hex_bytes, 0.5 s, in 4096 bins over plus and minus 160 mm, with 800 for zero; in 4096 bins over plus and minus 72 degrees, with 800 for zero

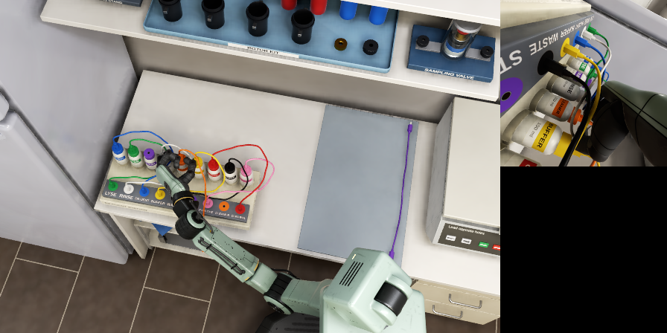R -244 1629 772, 32 21 92, -94 -6 34, 9, tips 22 36 129, 24 75 129, 8 53 89, -13 49 80. Base. Camera 2530, -2 91 41, 100 2 0

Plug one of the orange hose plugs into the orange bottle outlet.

7D87D96BC800800800E608008008007FE7FA80B800800800800800800800800800
